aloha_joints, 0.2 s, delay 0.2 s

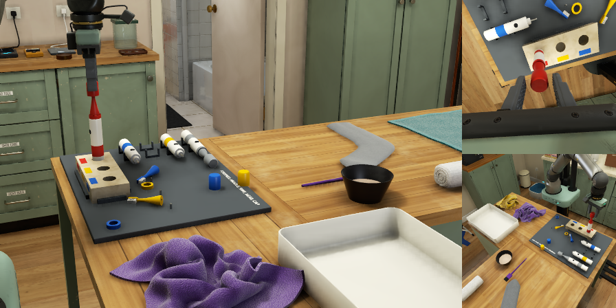R joints -67 38 -12 63 8 80 68, 353 537 225, 0 0 -100, -21 -98 0, 40. Torso joints 507. Base. Camera 142 -773 524, 36 87 -34, 92 -38 0
[-1.162, 0.661, -0.216, 1.099, 0.132, 1.396, 1.179, 0.36, 0.507, 0.000, 0.000, 0.000]

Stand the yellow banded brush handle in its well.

[-1.094, 0.698, -0.205, 0.965, 0.229, 1.522, 1.269, 0.36, 0.507, 0.000, 0.000, 0.000]
